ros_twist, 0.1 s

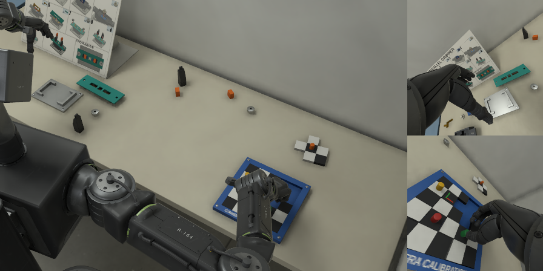R 360 -496 48, -1 -9 -100, 94 -34 2, 19, tips 12 24 104, 20 56 105, 5 56 105, -9 35 50, -18 34 44. L 497 274 257, 0 0 -100, -100 0 0, 81, tips 13 10 103, 18 -89 104, 3 -90 105, -11 -90 102, -24 -88 86. Base. Camera -346 -572 1110, 61 24 -75, 37 -93 0

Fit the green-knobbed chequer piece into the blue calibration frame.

right_twist: {linear: {x: 0.208, y: -0.046, z: 0.066}, angular: {x: 0.02, y: -0.03, z: -0.28}}
right_gripper: {position: 0.019}
right_thumb: {thumb_x: 0.000, thumb_y: 0.000, thumb_z: 0.000}
right_index: {index_x: 0.000, index_y: 0.000, index_z: 0.000}
right_middle: {middle_x: 0.000, middle_y: 0.000, middle_z: 0.000}
right_ring: {ring_x: 0.000, ring_y: -0.012, ring_z: 0.016}
right_little: {little_x: 0.000, little_y: 0.000, little_z: 0.000}
left_twist: {linear: {x: 0.000, y: 0.000, z: 0.000}, angular: {x: 0.00, y: 0.00, z: 0.00}}
left_gripper: {position: 0.081}
left_thumb: {thumb_x: 0.000, thumb_y: 0.000, thumb_z: 0.000}
left_index: {index_x: 0.000, index_y: 0.000, index_z: 0.000}
left_middle: {middle_x: 0.000, middle_y: 0.000, middle_z: 0.000}
left_ring: {ring_x: 0.000, ring_y: 0.000, ring_z: 0.000}
left_little: {little_x: 0.000, little_y: 0.000, little_z: 0.000}
cmd_vel: {linear: {x: 0.000, y: 0.000}, angular: {z: 0.00}}
